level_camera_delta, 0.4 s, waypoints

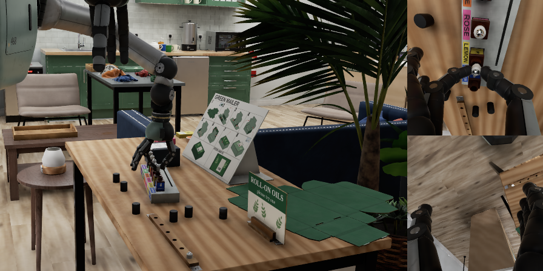R -162 68 854, 0 100 0, -5 0 100, 126, tips 0 -75 145, 23 74 147, 0 74 147, -23 74 147. L -132 464 1572, -4 100 -2, 97 5 22, 9, tips 0 16 144, 23 -78 145, 0 -11 146, -23 -78 145. Base. Camera 566, 1 22 97, 100 -3 0

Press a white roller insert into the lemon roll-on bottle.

R500500500t500500500i500500500m500500500r500500500 L499506499500500500491t500490495i500500500m500517492r500501501 B500500500
